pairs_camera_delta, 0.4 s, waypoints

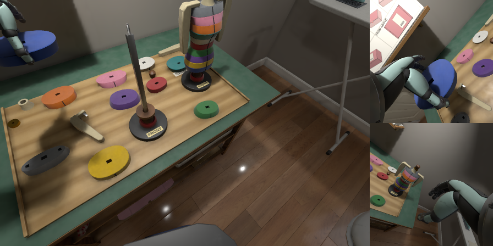R 283 -223 223, -11 42 90, -31 -88 37, 51, tips 13 8 104, 18 71 105, 3 71 105. L -311 -150 331, -6 56 83, 52 72 -45, 81, tips 14 10 102, 21 -116 86, 3 -82 107. Base. Head -14 43. Camera 507, 6 -56 -83

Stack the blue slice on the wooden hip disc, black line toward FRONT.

R: position x=+0 y=+0 z=+0 rotation rx=+0.0 ry=-0.1 rz=+0.0 grip=+1 thumb thumb_x=+0 thumb_y=+0 thumb_z=+0 index index_x=+0 index_y=+0 index_z=+0 middle middle_x=+0 middle_y=+1 middle_z=+0 | L: position x=+89 y=-47 z=-47 rotation rx=-0.1 ry=+0.2 rz=+0.4 grip=-1 thumb thumb_x=-1 thumb_y=-13 thumb_z=+2 index index_x=+0 index_y=+0 index_z=+0 middle middle_x=+1 middle_y=+16 middle_z=+0 | base forward=+0 left=+0 turn_left=+0.0
